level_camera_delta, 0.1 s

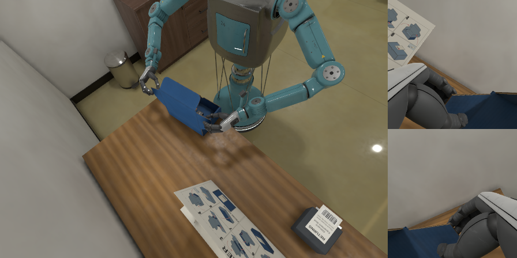R -311 775 647, 52 25 -82, -84 -2 -54, 21, tips 15 28 124, 21 64 125, 4 64 125. L -50 777 449, -90 25 35, 36 2 93, 18, tips 16 -29 124, 21 -62 125, 4 -62 125. Base. Camera 960, -12 88 46, 99 14 0

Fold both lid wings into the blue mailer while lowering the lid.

R501500499500500500494t500502500i500496500m500496500 L499500501500500500492t500497500i500505500m500505500 B500500500
